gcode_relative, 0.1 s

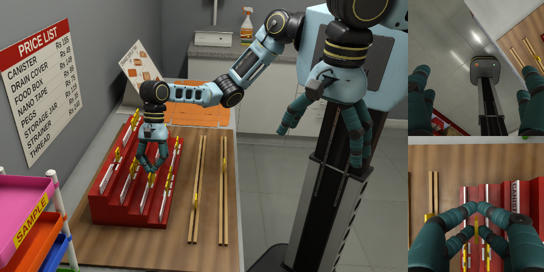R 541 -331 188, 30 26 -92, 64 -76 0, 0, tips 19 -5 131, 19 8 131, -19 9 131, -19 -8 131. L 539 134 492, 0 0 -100, 0 -100 0, 112, tips 19 66 131, 19 -66 131, -19 -66 131, -19 66 131. Base. Camera 1027 304 774, -64 -57 -51, -68 73 4

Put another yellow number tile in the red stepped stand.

T1 G91 G1 X7.2 Y-19.2 Z10.2
T1 M100 (thumb) 0.0 -1.2 0.6
T2 G91 G1 X-0.1 Y-0.3 Z0.1
